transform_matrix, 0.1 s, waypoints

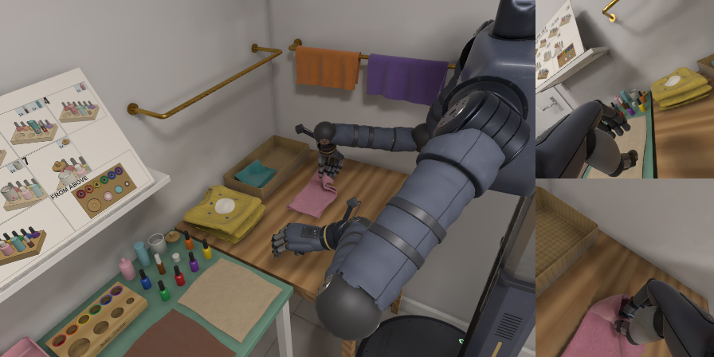R 505 -237 70, 15 18 -97, -11 -97 -20, 0, tips 17 37 125, 18 51 126, 4 46 125, -12 47 122, -28 49 109. L 426 207 138, 45 -7 -89, -88 -23 -42, 32, tips 15 -24 124, 21 -70 126, 4 -70 125, -13 -71 122, -28 -73 109. Base. Camera 95 819 858, 43 -70 -58, -88 -47 -8
right matrix: 0.983 -0.107 0.147 0.505 -0.133 -0.974 0.185 -0.237 0.123 -0.201 -0.972 0.070; gripper: 0.000; thumb: 0.017 0.037 0.125; index: 0.018 0.051 0.126; middle: 0.004 0.046 0.125; ring: -0.012 0.047 0.122; little: -0.028 0.049 0.109
left matrix: 0.177 -0.876 0.449 0.426 -0.971 -0.231 -0.068 0.207 0.163 -0.423 -0.891 0.138; gripper: 0.032; thumb: 0.015 -0.024 0.124; index: 0.021 -0.070 0.126; middle: 0.004 -0.070 0.125; ring: -0.013 -0.071 0.122; little: -0.028 -0.073 0.109
base: 0.000 0.000 0.000

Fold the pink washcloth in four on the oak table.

right matrix: 0.984 -0.118 0.136 0.505 -0.136 -0.982 0.133 -0.259 0.118 -0.149 -0.982 0.061; thumb: 0.018 0.058 0.117; index: 0.020 0.035 0.120; middle: 0.004 0.041 0.122; ring: -0.012 0.048 0.122
left thumb: 0.015 -0.023 0.125; index: 0.021 -0.071 0.126; middle: 0.004 -0.071 0.126
